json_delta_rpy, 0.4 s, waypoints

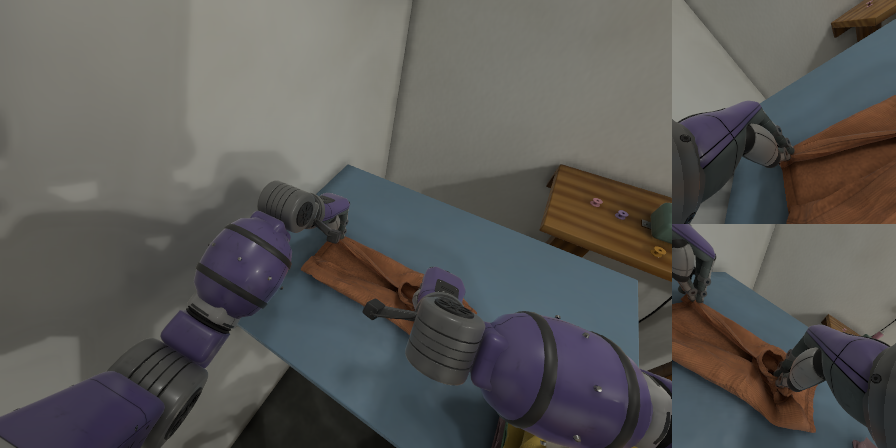R 423 -107 48, 16 3 -99, 92 -38 14, 0, tips 13 40 125, 22 49 125, 5 52 126, -13 47 122. L 579 65 35, 8 -9 -99, -93 36 -11, 0, tips 13 -44 123, 22 -48 125, 2 -53 127, -12 -47 122. Base. Head 8 48. Camera 151 11 545, 66 9 -74, 14 -99 0

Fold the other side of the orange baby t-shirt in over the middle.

{"right": {"position": {"x": -1.4, "y": 0.8, "z": -0.3}, "rotation": {"roll": -0.1, "pitch": 0.5, "yaw": 0.0}, "thumb": {"thumb_x": 5.0, "thumb_y": 30.0, "thumb_z": -15.0}, "index": {"index_x": -2.0, "index_y": -14.0, "index_z": -7.0}, "middle": {"middle_x": -1.0, "middle_y": -6.0, "middle_z": -5.0}, "ring": {"ring_x": -1.0, "ring_y": 7.0, "ring_z": 1.0}}, "left": {"position": {"x": 0.1, "y": 0.2, "z": 0.0}, "rotation": {"roll": 0.4, "pitch": 1.0, "yaw": 0.0}, "thumb": {"thumb_x": 6.0, "thumb_y": -25.0, "thumb_z": -13.0}, "index": {"index_x": -3.0, "index_y": 14.0, "index_z": -7.0}, "middle": {"middle_x": 2.0, "middle_y": 8.0, "middle_z": -6.0}, "ring": {"ring_x": -1.0, "ring_y": -6.0, "ring_z": 1.0}}, "base": {"forward": 0.0, "left": 0.1, "turn_left": 0.0}, "head": {"pan": 0.2, "tilt": -0.1}}
